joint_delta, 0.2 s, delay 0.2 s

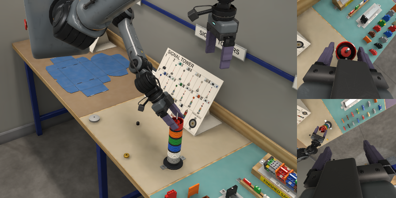R joints -34 136 45 112 -75 34 147, 446 -295 644, 0 0 -100, 0 -100 0, 94. L joints 52 22 -108 96 0 -48 81, 432 -61 232, 55 -40 -73, -58 -81 0, 68. Torso joints 735. Base. Camera -47 -1212 1160, 24 80 -55, 96 -28 3

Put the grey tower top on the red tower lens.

R500500500501500500501500 L497531467548553481472504 B500500500
